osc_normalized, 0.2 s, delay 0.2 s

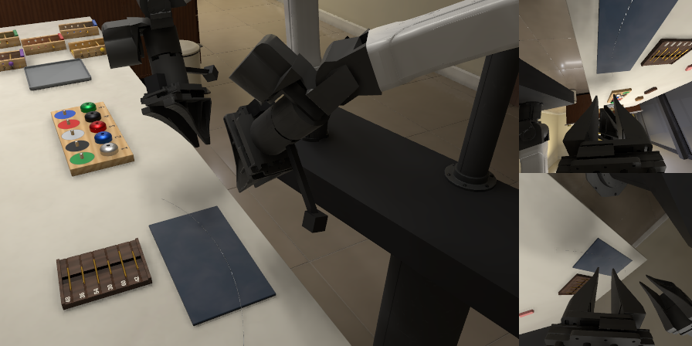R 319 -320 128, 16 54 -83, -43 79 43, 22. L 343 -147 135, 5 -71 -71, 99 -4 11, 26. Camera 702 325 545, -52 -65 -55, -78 63 0

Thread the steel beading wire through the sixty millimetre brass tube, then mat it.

[0.067, -0.001, -0.054, 0.003, -0.195, 0.333, 0.41, 0.063, -0.137, -0.034, -0.076, 0.045, 0.000, 0.30]
